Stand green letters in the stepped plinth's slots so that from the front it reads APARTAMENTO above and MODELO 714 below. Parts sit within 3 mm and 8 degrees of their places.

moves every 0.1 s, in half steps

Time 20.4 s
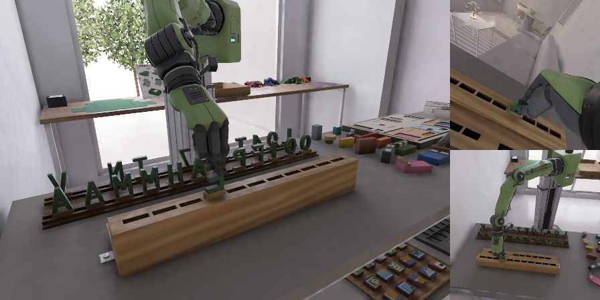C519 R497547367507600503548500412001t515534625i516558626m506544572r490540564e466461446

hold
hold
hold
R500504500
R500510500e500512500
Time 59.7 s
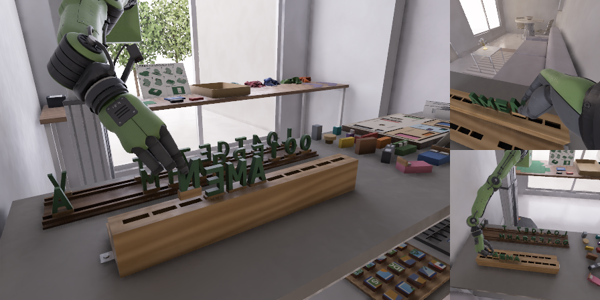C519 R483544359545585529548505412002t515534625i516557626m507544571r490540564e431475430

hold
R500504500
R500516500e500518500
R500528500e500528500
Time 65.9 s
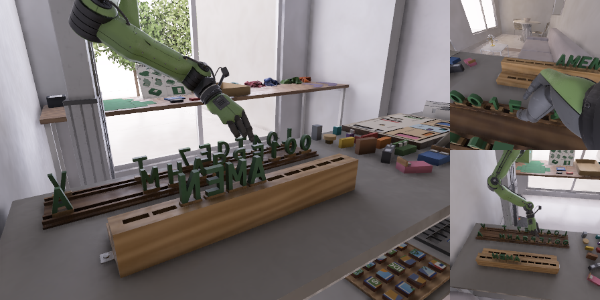C519 R517557445545587519538501407016t515525625i515568625m507544574r490540565e426481436

R490494572483490520500
R488498568485488521500
R490504562489488522500
R494520542495490516500
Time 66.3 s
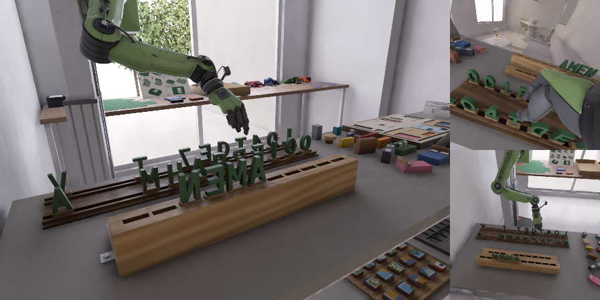C519 R514557461529595510546496411016t515525625i515568625m507544574r490540565e424493445

R496534522502492511500
R497536508502496507500
R499530502502498504500
R499518502502500501500
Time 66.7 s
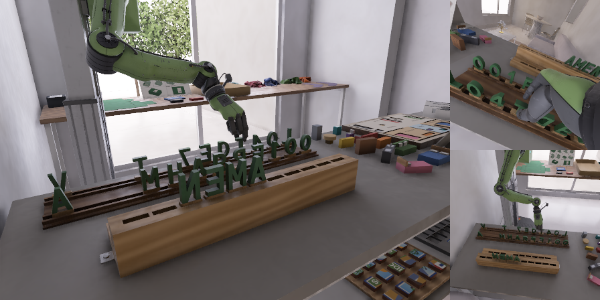C519 R514564464522597512550499413016t515525625i515568625m507544574r490540565e424499451

hold
hold
hold
Rt500506499i500496500
hold
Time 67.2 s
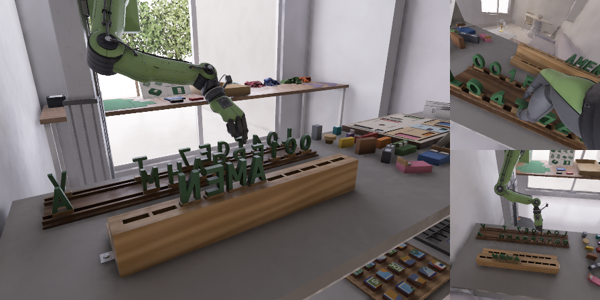C519 R513564464522597513549500413014t515526625i515567625m507544574r490540565e424499451

Rt500505500i500496500
Rt500503500i500496500
R500500500500500500500t500503500i500496500
Rt500504500i500496500
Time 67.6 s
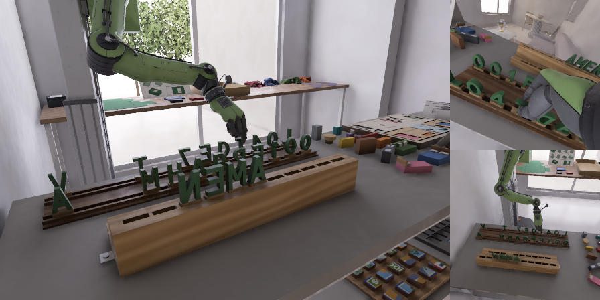C519 R513564464522597513549500413006t515532624i515562625m507544574r490540565e424499451

Ri500495500
Rt500504500i500495500
Rt500502500i500499500
Ri500498499m500500499
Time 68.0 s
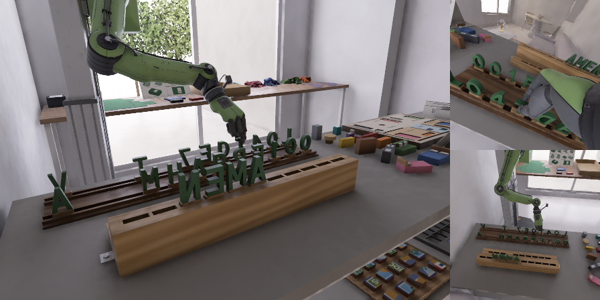C519 R513564464522597513549500413002t515534625i516559626m507544574r490540565e424499451

R500490500m500500498r500500499
R499476502497500498500r500500498
R501460496496498495500m500499498
R505450486494494491500
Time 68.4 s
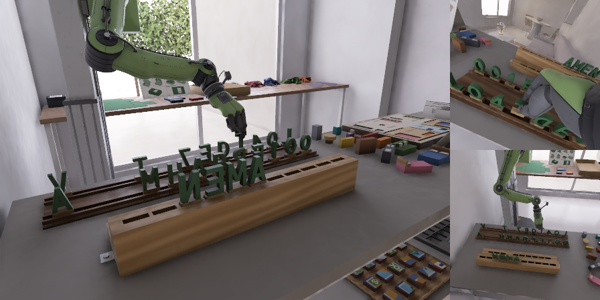C519 R514559463524596511550497413002t515534625i516559625m507544572r490540564e424496448

R518442469488490489500
R531438448484484488500
R536446430480480490500
R534460416482478494500
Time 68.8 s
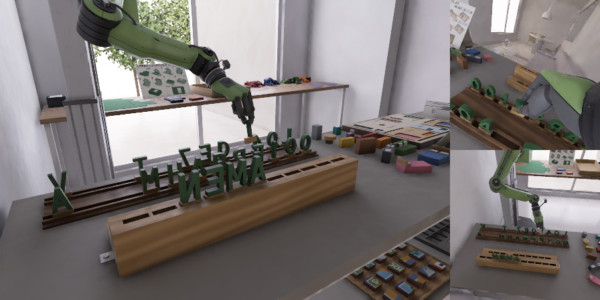C519 R520547453532595503558483421002t515534625i516559625m507543572r490540564e429479436

R523482408486480499500
R510508405492482504500
R497524406499486509500
R487530409503490510500
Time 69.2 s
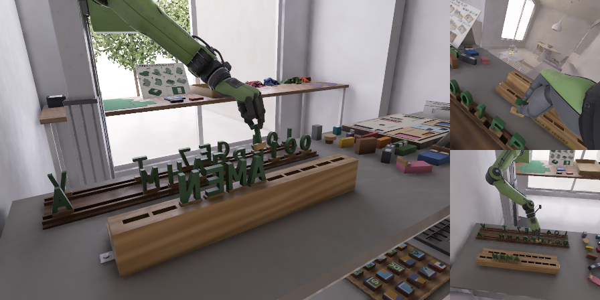C519 R522547432529596502569480431002t515534625i516559625m507543572r490540564e437459429

R478530412506494509500
R468526415507494510500
R463520416509494511500
R457514417511496513500
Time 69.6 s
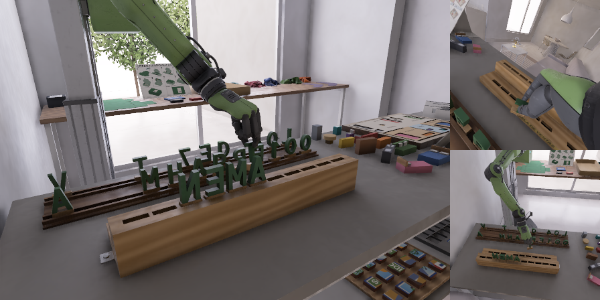C519 R516553413521597509574490433002t515534625i516559625m507543572r490540564e439454428

R451508417511498513500
R446502418511500513500
R439496418513502512500
R433488419512502511500
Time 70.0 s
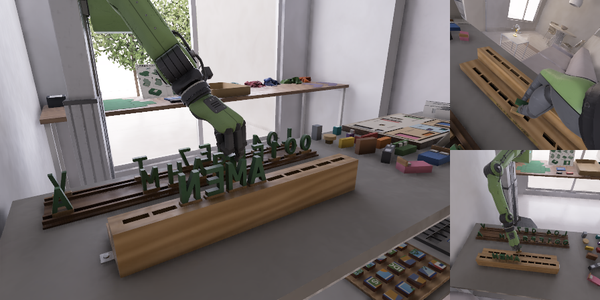C519 R504554395512598518574503433002t515534625i516559625m507543572r490540564e439452428

R429482421509504511500
R428476425509506511500
R427472427507510510500
R426468428504512508500
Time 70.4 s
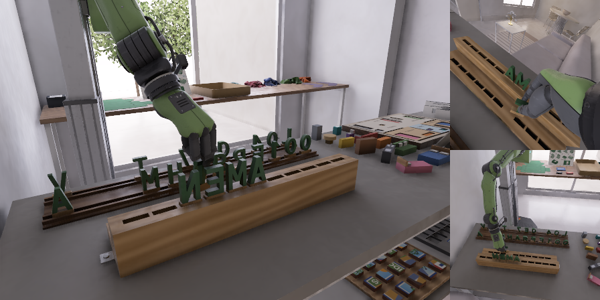C519 R488549378505597524571514430002t515534625i516559625m507543572r490540564e436452427

R432468430500514503500
R441468432497516498500
R456476438493520492500
R475486447489522487500
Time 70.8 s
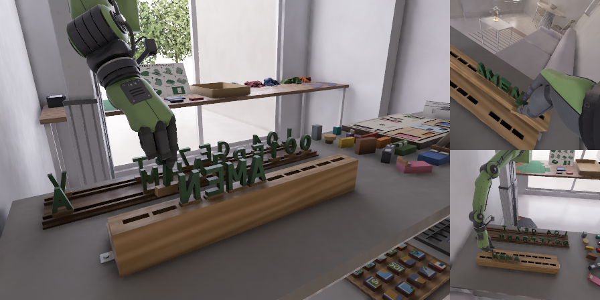C519 R476543363509597522562512422002t515534625i516559625m507543572r490540564e431455427

R491494459489522485500
R501500468489522485500
R505502479491516489500
hold
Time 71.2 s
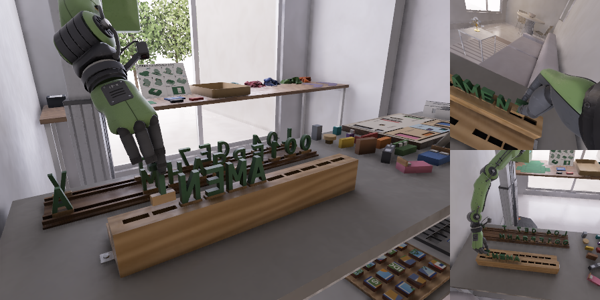C519 R475542356521597513551501414002t515534625i516559625m507543572r490540564e428459428

R501500498
R500498500500500500500
hold
hold
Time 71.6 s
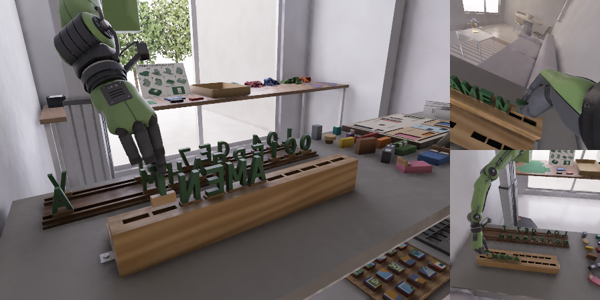C519 R476542355522597512549500413002t515534625i516559625m507543572r490540564e428459428

hold
hold
hold
hold
R502500501
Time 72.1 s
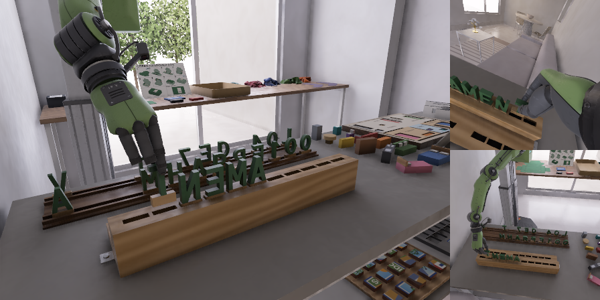C519 R476542355522597512549500413002t515534625i516559625m507543572r490540564e428459428

hold
hold
hold
R500502500e500506500
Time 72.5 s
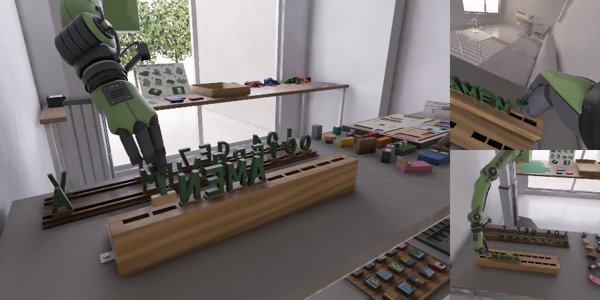C519 R476542355522597512549500413002t515534625i516559625m507543572r490540564e428459428

R500510500e500512500
R500514500e500518500
R500510500e500514500
hold
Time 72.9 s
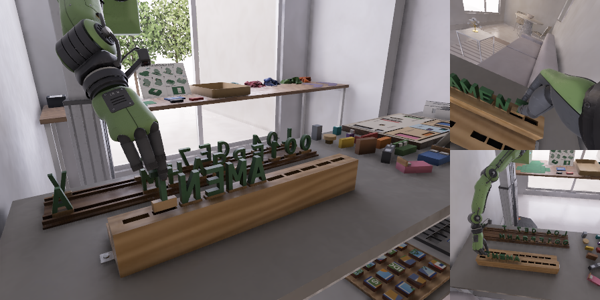C519 R476545355522597512549500413002t515534625i516559625m507543572r490540564e428462428

hold
hold
hold
hold
R500496500503504502500
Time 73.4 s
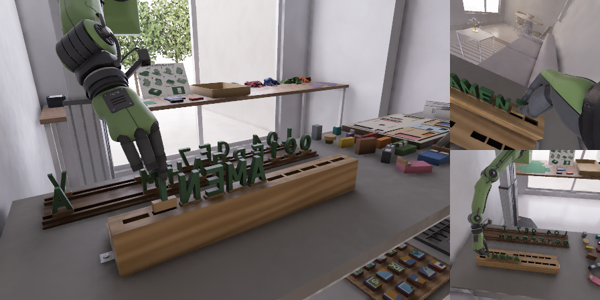C519 R476545355522597512549500413002t515534625i516559625m507543572r490540564e428462428

R499492502505506504500
R499492502503504502500
hold
hold
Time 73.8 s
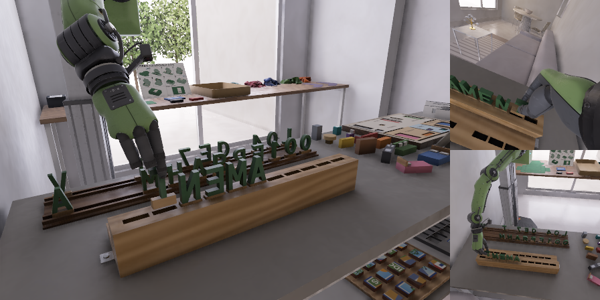C519 R476544355521597514547503412002t515534625i516559625m507543572r490540564e429460427

hold
hold
hold
hold
R500504503
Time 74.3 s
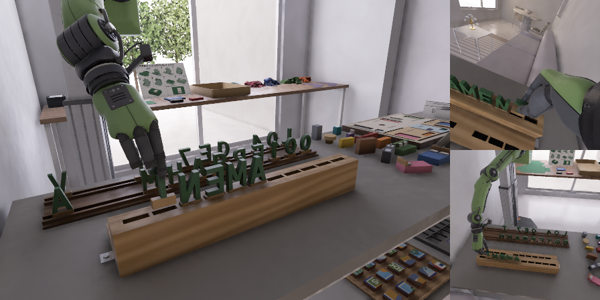C519 R476544355521597514547503412002t515534625i516559625m507543572r490540564e429460427

R500516500e500514500
R500526500e500528500
R500528500e500530500
R500516500e500518500
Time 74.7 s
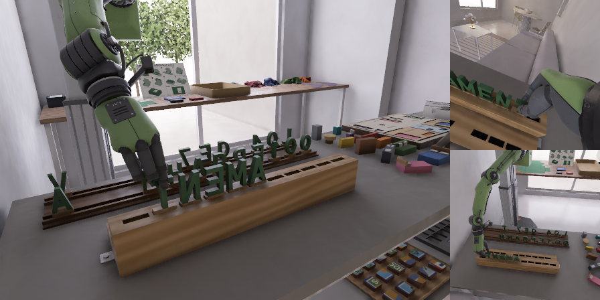C519 R476548356521597514547503412002t515534625i516559625m507543572r490540564e429464427

R500504500
hold
hold
hold
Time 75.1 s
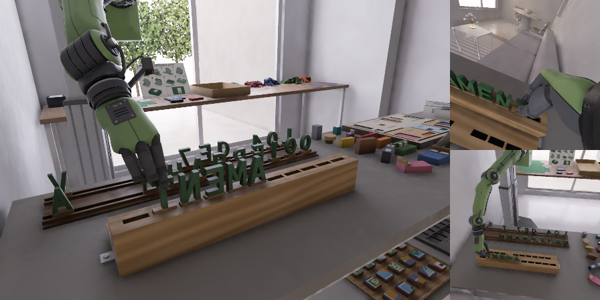C519 R476549356521597514547502412002t515534625i516558625m507543572r490540564e429465427

Ri500499500
Rt500501500i500499500
Rt500499500i500501500
Rt500497500i500502500
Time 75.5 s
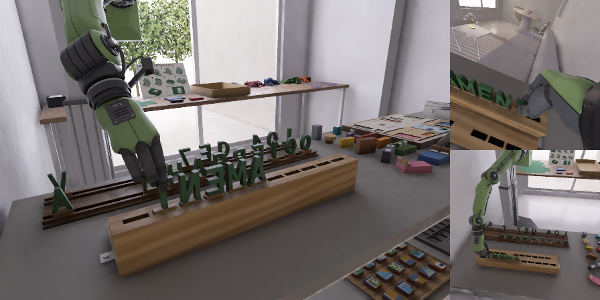C519 R476549356521597514547502412003t515533625i516559626m507543572r490540564e429465427

Rt500496500i499504500
Rt500494500i499506500
Rt500494500i499507500m500500501r500500501
Ri500505500m500500502r500500502
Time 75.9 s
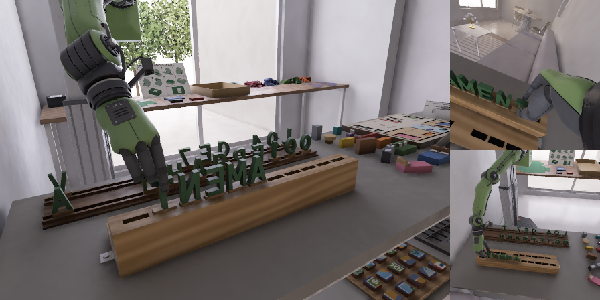C519 R476549356521597514547502412013t514527625i515566626m507543572r490540564e429465427

hold
hold
hold
Rm499500501
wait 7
R500498500
R500486500e500488500
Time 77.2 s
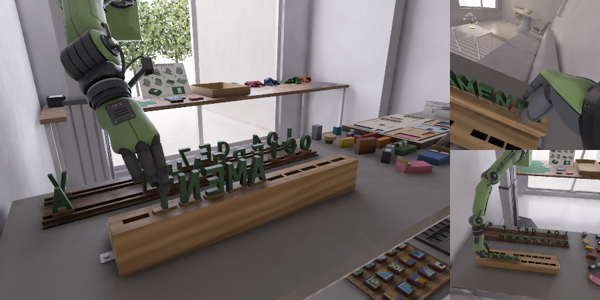C519 R476549355521597514547503412015t514526625i515567626m506543574r490540565e429465427

R500470500e500470500
R499456502e500458500
R498450503e500454500
R499454502e500454500
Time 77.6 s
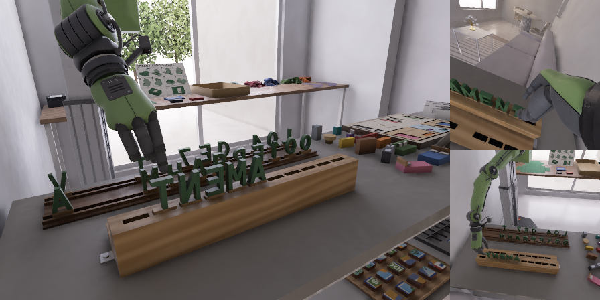C519 R476539355521597514547503412015t514526625i515568626m506543574r490540565e430457427

R500468503e497464500
R500486503
hold
hold
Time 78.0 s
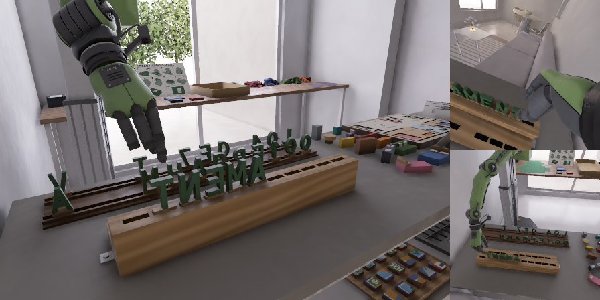C519 R476536356521597514547503412015t514526625i515568626m506543574r490540565e429452427

hold
hold
R525508511488492506500
R546516521475484514500
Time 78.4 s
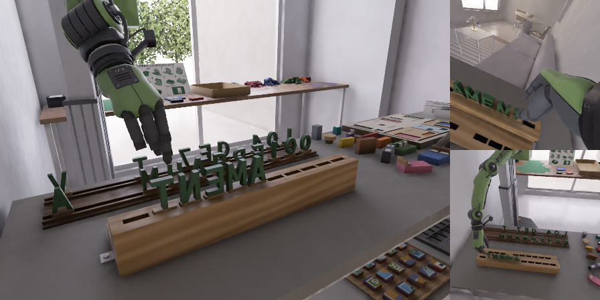C519 R479538357518598509550499414015t514526625i515568626m506543574r490540565e430452427

R556518529471482516500
R554516535469482515500
R547514537471484513500
R543512539470486510500
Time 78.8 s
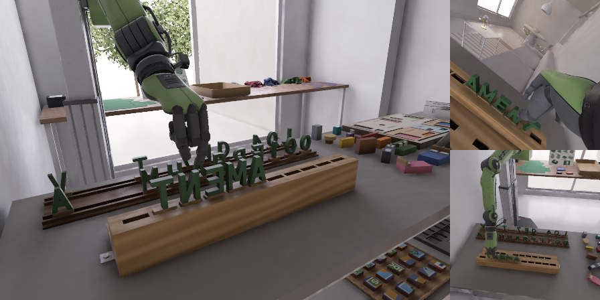C519 R490541363507599488562486423015t514526625i515568626m506543574r490540565e436447427

R539510538471490509500
R534506542474492506500
R530504547475494504500e506500502
R524504552478498503500e502506501
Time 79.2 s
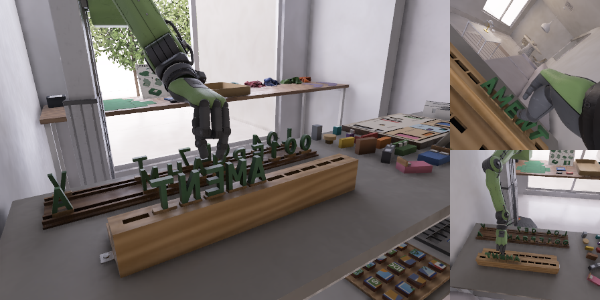C519 R497543372504595469567474430015t514526625i515568626m506543574r490540565e439446428

R517508562482500501500
R509510569484504501500
R502514578488506499500
R495516588494510501500
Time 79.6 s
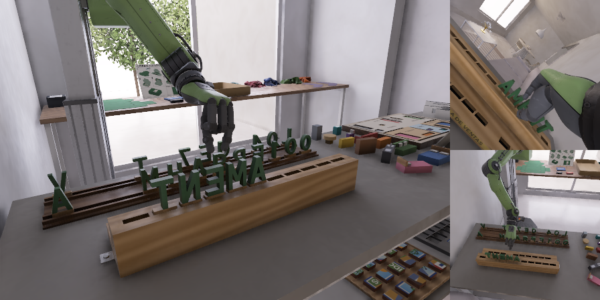C519 R498545388502591459564467431015t514526625i515568626m506543574r490540565e436450428

R491518597496512502500
R487518602499512504500
R486518604502514507500
R484516603506514509500
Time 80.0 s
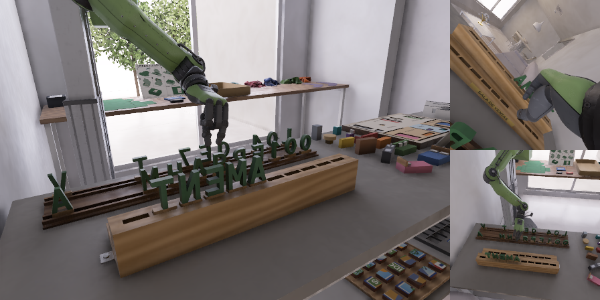C519 R495549410495591459558470425015t514526625i515568626m506543574r490540565e429463431

R483516604509514509500
R483516604511514513500
R483518604514512515500
R484518603515510516500
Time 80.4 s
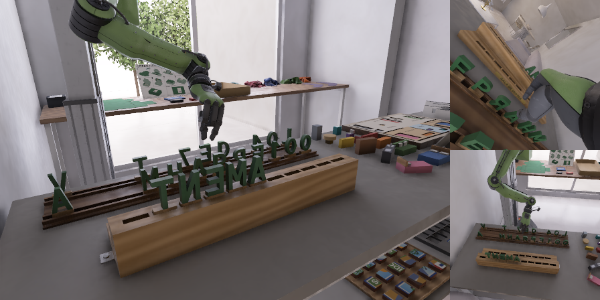C519 R491552433482593468553482417015t514526625i515568626m506543574r490540565e424479439

R484520593515510516500
R485526581515508516500
R490534555515504513500
R496540526511502508500
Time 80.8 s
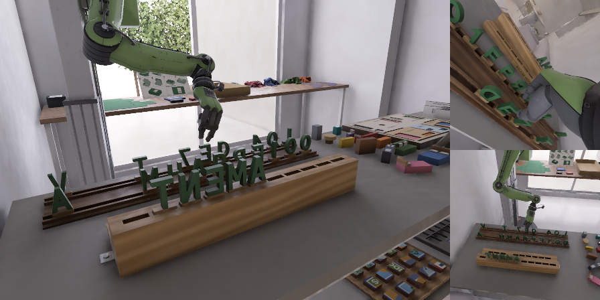C519 R487558448471593479550496414015t514526625i515568626m506543574r490540565e423493449

R499540509508502503500
R500532503507502500500
R500518500
R500506500
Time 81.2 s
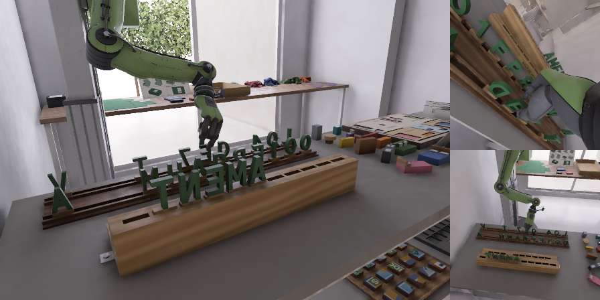C519 R487564449470594483549500413015t514526625i515568626m506543574r490540565e423496453

hold
hold
Rt501506500i500495500
Rt501507500
Rt500507500i500494500
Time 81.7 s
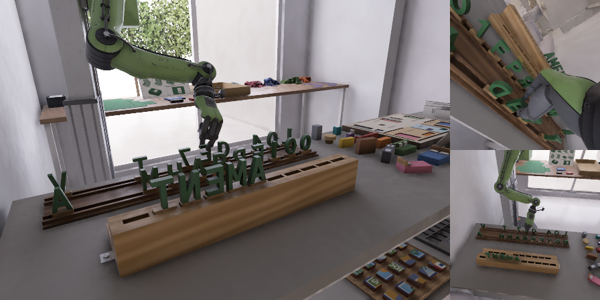C519 R487564449470594483549500413009t515530625i515564626m506543574r490540565e423496453

Rt500506500i500494500
Rt500506500i501494500
Rt500506500i501494500
Rt500502499i500497499
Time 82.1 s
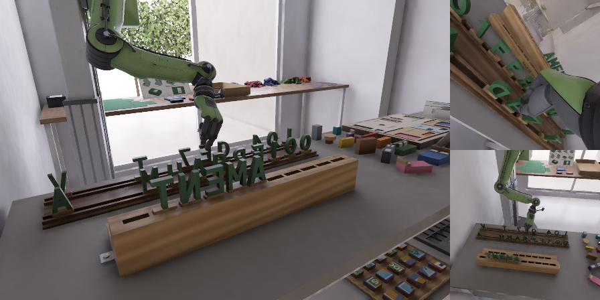C519 R487564449470594483549500413000t515536625i516559626m506543574r490540565e423496453

Rt500503498i500496498m500500499r500500499
Rm500500498
Ri500498499m500500497r500500498
hold
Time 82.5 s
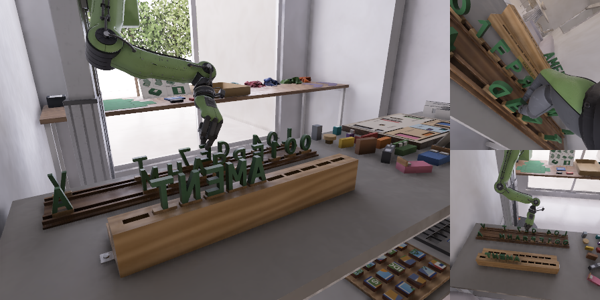C519 R487564449470594483549500413001t515535624i516558625m506544573r490540564e423496453

hold
R500494500
R500480500e500482500
R500466500e500466500
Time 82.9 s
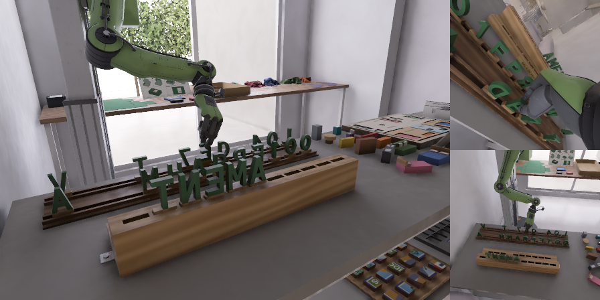C519 R487562449470594483549500413001t515535624i516558625m506544572r490540563e423495453

R500460500e500460500
R499468502e500468500
R500482500e500482500
hold
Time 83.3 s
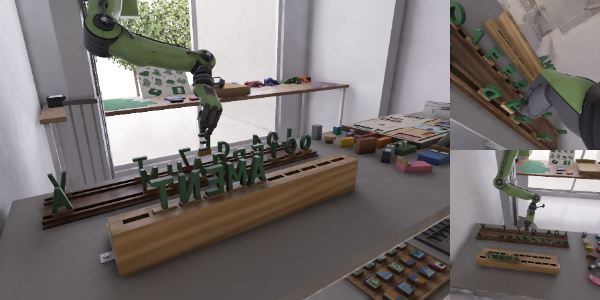C519 R487556449470594483549500413001t515535624i516558625m506544572r490540563e423487453

hold
hold
hold
R518478486493500502500
